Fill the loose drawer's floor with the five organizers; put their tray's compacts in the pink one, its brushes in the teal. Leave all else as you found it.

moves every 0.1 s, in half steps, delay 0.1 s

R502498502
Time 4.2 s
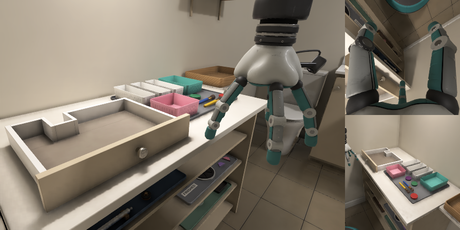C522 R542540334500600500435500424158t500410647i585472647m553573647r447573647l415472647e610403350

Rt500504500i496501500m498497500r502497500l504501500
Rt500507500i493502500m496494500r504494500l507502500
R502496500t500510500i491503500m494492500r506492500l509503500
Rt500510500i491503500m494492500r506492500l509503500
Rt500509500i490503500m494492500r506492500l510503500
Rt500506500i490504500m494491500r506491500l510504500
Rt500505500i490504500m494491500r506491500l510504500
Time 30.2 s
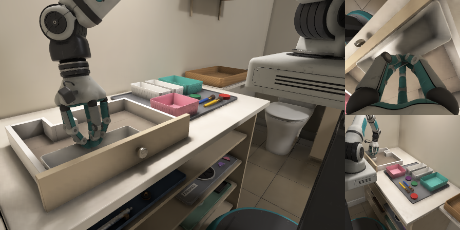C522 R456560353516597484427523564012t500489645i510498647m509513647r491513647l490498646e528439380

hold
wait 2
Rt500501499i498504498m498496498r502496498l501503499
Rt500495500i504502499m500499499r500499499l495502500
Rt500490501i511499500m503502500r498502500l489500501
Rt500489501i513499500m503503500r497503500l487499501
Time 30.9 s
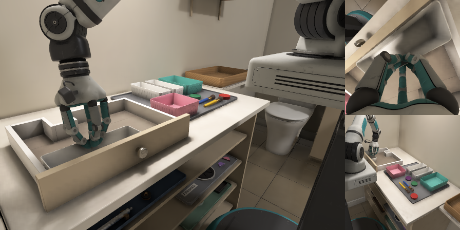C522 R456560353517597484427523564014t500487645i511498647m509514646r491513646l489497646e528439380

Ri512498500m503503500r497503500l489498500
Rt500497500i507497500m503502500r497503500l493497500
Ri502498500m501501500r499501500l498498500
Rt500501500i499499500l501499500
Ri498500500l503500500
Ri498500500
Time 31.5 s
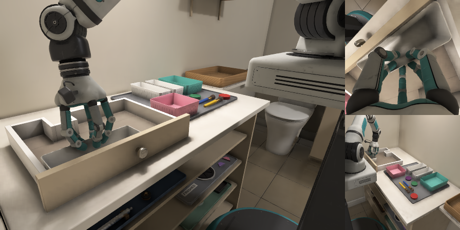C522 R456560353517597484427523564026t500478646i523495647m512517646r488517646l477494647e528439380

Rt500501500
Ri499499500
Ri499499500
R502490499t500496500i503498500m503504500r497504500l496498500
R502480499
R503460503500498500500l497498500
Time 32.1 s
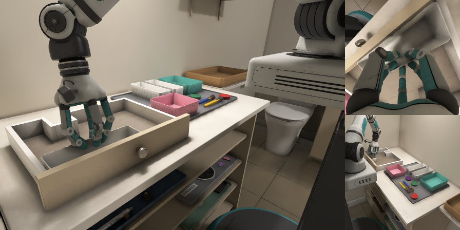C522 R456559353517597484427523564029t500477646i522493646m513518646r487518646l478494647e528439380

R505438511500496500500
R506440534500488500500
R511460567500476500500
R512480592500466500500
R514492600502462499500
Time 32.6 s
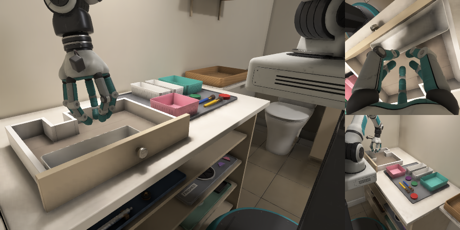C522 R458547363518597486419523554034t500475646i524493647m515521646r485520646l476492647e532432384

R514498600502462499500
R514498600502462499500
R514498602502462499500
R514498602500462500500
R514498600500462500500
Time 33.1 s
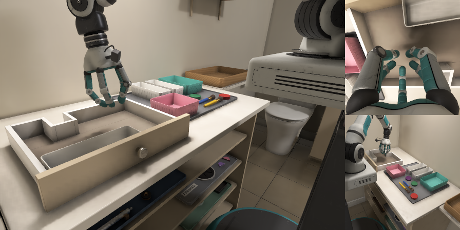C522 R461547392522597494405523521034t500475646i524493647m515521646r485520646l476492647e533430394

R514498600502462499500
R514498600502462499500
R514496602502462499500
R514496602502462499500
R515498600503464501500
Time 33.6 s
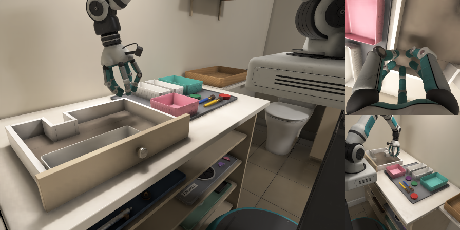C522 R464547420523597503404524485034t500475646i524493647m515521646r485520646l476492647e534429405

R515498600503464501500
R514498600500462500500
R514498600500462500500
R514498602503462501500
R514498602503462501500
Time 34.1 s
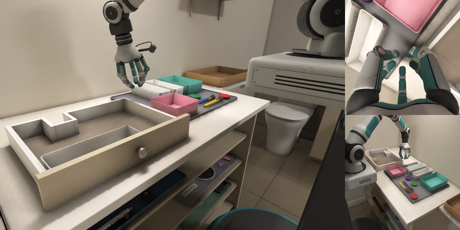C522 R467547448521597511415523453034t500475646i524493647m515521646r485520646l476492647e536430415

R515498600502462499500
R515504593502466499500
R513512583502472499500
R509520563501480502500
R506522536501490502500
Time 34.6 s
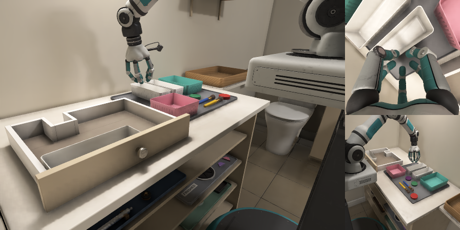C522 R470549474517597517434524429034t500475646i524493647m515521646r485520646l476492647e538432425

R505516513
R503504503
hold
R502498499
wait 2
R503506501
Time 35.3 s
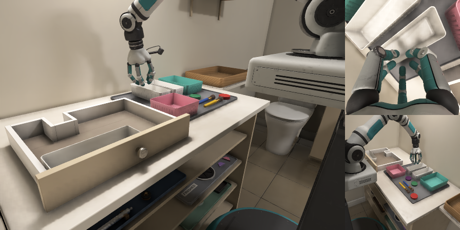C522 R471552477516597518435524427034t500475646i524493647m515521646r485520646l476492647e537434428

R503518501500502500500
R503526501
R503530501t500501500i498500500m499499500r501499500l502500500
R502526499t500504500i495501500m497496500r503496500l505501500
R504520498
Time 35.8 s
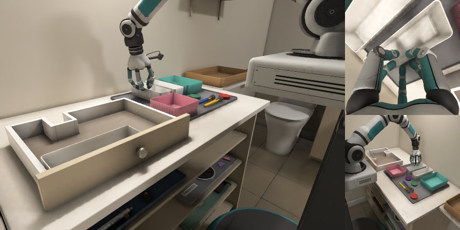C522 R470558477516597518435524428034t500475646i524493647m515521646r485520646l476492647e535437429

R503508501t500504500i495502500m497496500r503496500l505502500
R503500501t500504501i495502500m497496500r503496500l505502500
Rt500504501i495502500m497496500r503496500l505502500
Rt500504500i495502500m497496500r503496500l505502500
Rt500506500i495502500m497496500r503496500l505502500
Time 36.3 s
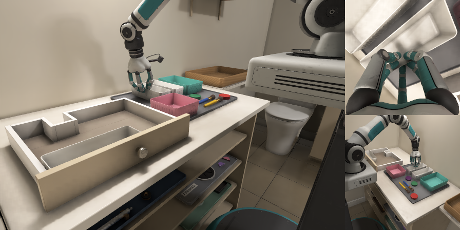C522 R470561477516597518435524428020t500482647i516495647m510514647r489514647l484495647e534439429

Rt500506500i494502500m497496500r503495500l506502500
Rt500505499i494502499m499499499r501499499l506502499
Rt500506500i493502499m500500499r500500499l507503499
Rt500506500i492503501l508503501
Ri492503501l508503501
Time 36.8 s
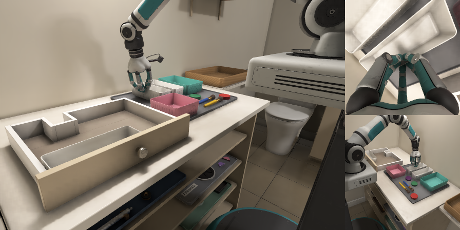C522 R470560477516597518435524428013t500489648i511496648m509513647r491513647l489496648e534439429

Rt500504498i491503499m499498499r502497499l509503499
Rt500506496i491502492m496494497r504494497l509502492
hold
hold
hold
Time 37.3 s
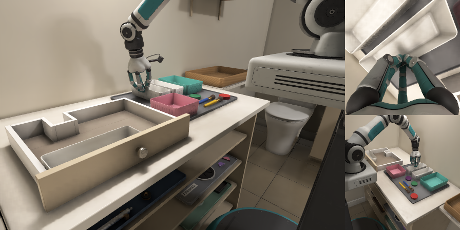C522 R470561477516597518435524428011t500490647i509498649m509513647r492513647l491498649e534439429

Ri493502496l507502496
Rt500504497
R502488499i493502496l507502496
R502474499i494502496
R503454501t500504498l506503496
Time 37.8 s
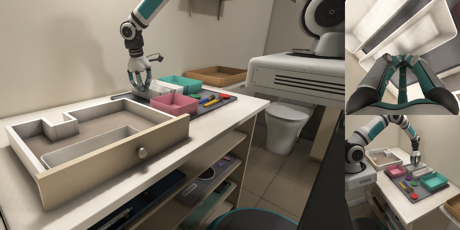C522 R470559477516597518435524428011t500490647i509498648m508513647r492513647l491498648e535439429

R504438500i494503496
R504428498
R500426496
R494436481
R490450465i495503496l505503496
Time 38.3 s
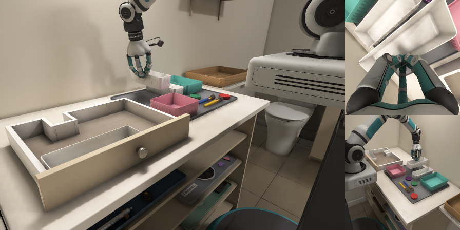C522 R470542476516597518435524428011t500490647i509498648m508513647r492513647l491498648e539431426

R489470463t500503497
R491488473t500503498
R496496486
hold
Ri495504497l505504497
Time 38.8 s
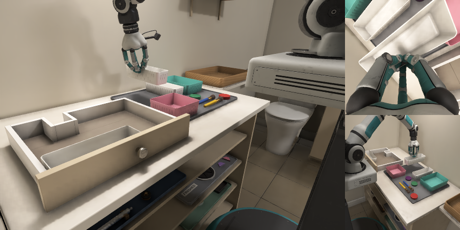C522 R467537469516597518435524428011t500490646i509498647m508513647r492513647l491498647e540427422

hold
Rt500503498
hold
Ri496504497l504504497
hold
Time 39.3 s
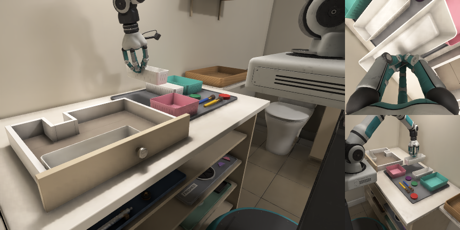C522 R467537469516597518435524428011t500490646i509498647m508513647r492513647l491498648e540427422

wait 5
Rt500502498
hold
hold
hold
hold
Rl503505497
hold
Ri497505497
hold
hold
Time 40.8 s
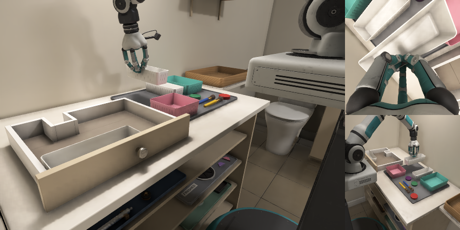C522 R467537469516597518435524428012t500489645i509498647m508513647r492513647l491498647e540427422

hold
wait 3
R501498493500506500500
R498498484500514500500
R490498472500524500500
R487498458500536500500
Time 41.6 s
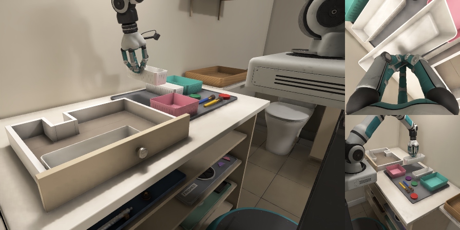C522 R467537467517597517430524433011t500489645i509498647m508513647r492513647l491498647e540428422

R483498444500548500500
R480496437500556500500
R479498433500558500500
R478498431498560501500t500502499
R476498432498562501500
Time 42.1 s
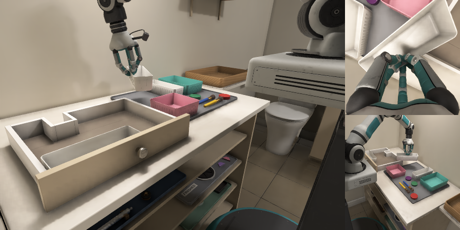C522 R461537450523597507406524474011t500489645i509498647m508513647r492513647l491498647e535432418

R479498433500562500500
R478498431500560500500
R478496431498560501500
R478498431498560501500
R479498433500560500500
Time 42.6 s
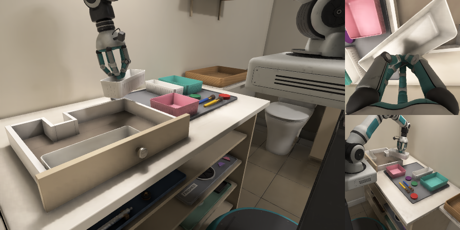C522 R454537431523597493408524530012t500489645i509498647m508513647r492513647l491498647e531435413

R478498431500560500500
R479496433499562503500
R481496432499562503500
R481496432500560500500
R480498430500560500500
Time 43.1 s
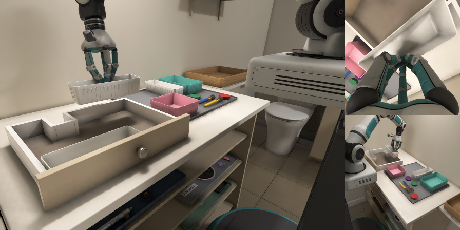C522 R447537411515597482440524576012t500489645i509498647m508513647r492513647l491498647e530435408

R478498431498560501500
R480496430498560501500
R480496430499562503500
R480496430501562502500
R480496430500560500500
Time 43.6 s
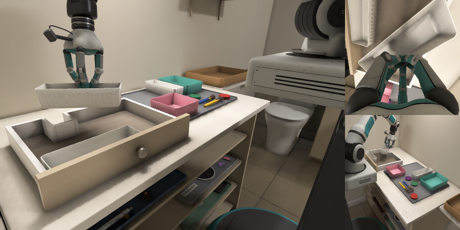C522 R440537392502597477491523597012t500489645i509498647m508513647r492513647l491498647e531432401

R478496431498560501500
R480498430498560501500
R480496430500560500500
R480496432501558502500
R482502440499550503500
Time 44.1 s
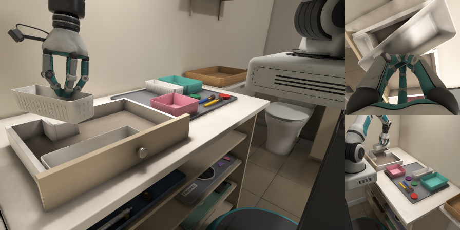C522 R433537372490597479545523586012t500489645i509498647m508513647r492513647l491498647e531431392

R486510450498540501500
R491514467500524500500
R497514482
R502508495
Rl502505498
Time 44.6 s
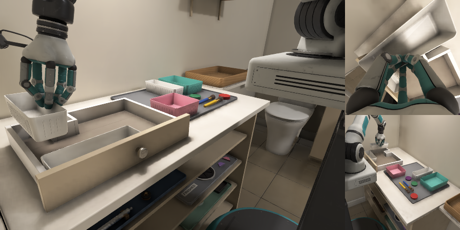C522 R429541362485597483565523572012t500489645i509498647m508513647r492513647l491498647e530434386

hold
hold
hold
hold
Ri498505498
hold
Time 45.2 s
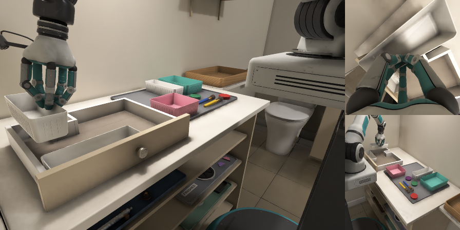C522 R429541362484597482565523573012t500489645i509498647m508513647r492513647l491498647e530434386

hold
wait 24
R502508499503500501500
R499522498
R499538498503500501500
R502546499
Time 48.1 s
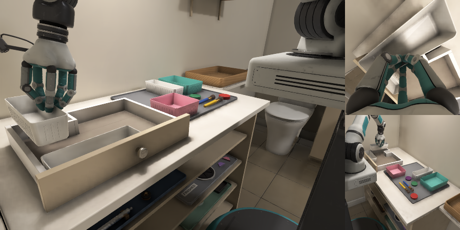C522 R429543362484597484564523573012t500489645i509498647m508513647r492513647l491498647e529435385

R504546500
R504544500
R503536501
R503528501t500501499
R503520501
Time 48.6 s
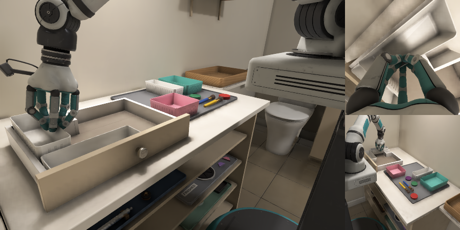C522 R429556362484597484565522573012t500489645i509498647m508513647r492513647l491498647e526441384

R504514500
R503506501t500502499
hold
hold
hold
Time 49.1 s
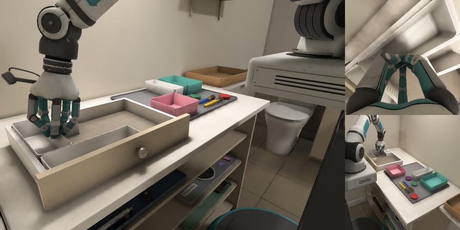C522 R429560362484597484564522573012t500489645i509498647m508513647r492513647l491498647e524443384

Ri497505498
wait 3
Rt500501499i499505498m498496498r502495498l501505498
Rt500496500i505503499m500498499r500498499l495503499
Rt500490501i512500500m503502500r497502500l488500500
Rt500488501i514499501m504503500r496503500l486499501
Rt500492501i512498501r496503500l488498501
Ri507497500m503502500l493497500
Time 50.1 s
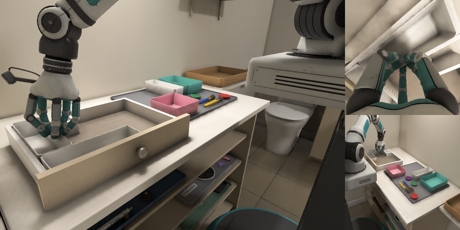C522 R429560362484597484564522573021t500480646i517497647m510515647r490515647l483497647e525443384

Rt500500501i502498500m501501500r499501500l498498500
Rt500501500i499499500l501499500
Ri498500500l502500500
Rt500501500l503500500
Rt500501500i498499499
Rl502499500
hold
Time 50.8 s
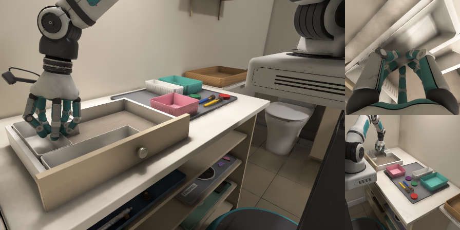C522 R429560362484597484564522573026t500479646i521495647m512517647r488517647l479495647e525443384

R502492499t500496500i503498500m502503500r498503500l497498499
R502480499m503504500r498504500
R506462504i503498500
R509440511m501502500l498499500
R516438532504500498500r499501500
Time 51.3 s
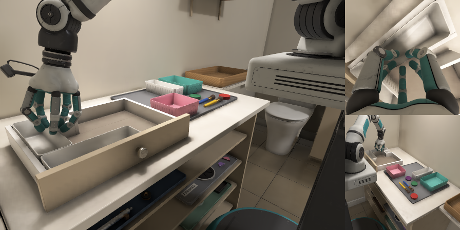C522 R429556363484597484564522573033t500475646i523493647m514520647r486520647l477493646e526441385

R531460563507500495500
R541484587506500493500
R544494596506500493500
R544496596508500492500
R544498596510500492500
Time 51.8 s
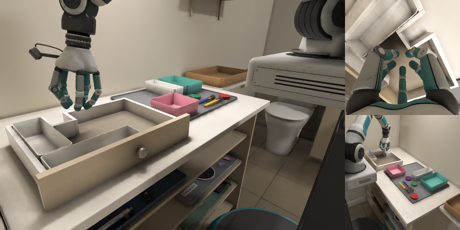C522 R438547383488599489565516574034t500475646i524492646m515520647r485521647l476493646e532431392

R544498596508500492500
R544498594508500492500
R544498596508500492500
R544498596508500492500
R544498596510502492500
